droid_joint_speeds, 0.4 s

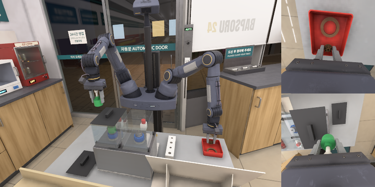R joints -24 34 -20 74 -9 76 9, 539 -173 1119, 0 0 -100, 0 -100 0, 47. L joints 42 47 -10 105 -24 14 -26, 321 471 758, 0 0 -100, 0 -100 0, 28. Torso joints 576. Base. Camera 1234 288 1460, -89 -27 -37, -26 96 -7

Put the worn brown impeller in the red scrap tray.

[0.00, 0.00, 0.00, 0.00, 0.00, 0.00, 0.00, 0.71, 0.02, 0.11, -0.01, -0.06, 0.00, -0.05, 0.01, 0.65, 0.000, 0.000, 0.000, 0.000]
